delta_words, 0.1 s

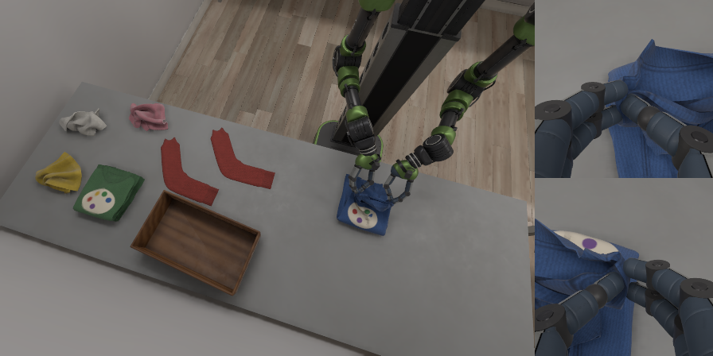R 360 929 290, -23 57 -79, -97 -21 13, 0, tips 0 -8 145, 12 8 147, -12 7 148. L 493 930 252, -23 57 -79, -89 21 41, 0, tips 0 6 145, 12 -6 147, -12 -7 147. Base. Camera 1835, 1 94 34, 100 -1 0

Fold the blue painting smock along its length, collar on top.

R right 3 down 18 away 12 tipnear 6 tipleft 2 open 1t500527484i500479489m500475487 L right 4 down 18 away 10 tipnear 6 tipleft 2t500475485i500521489m500521489 B500500500
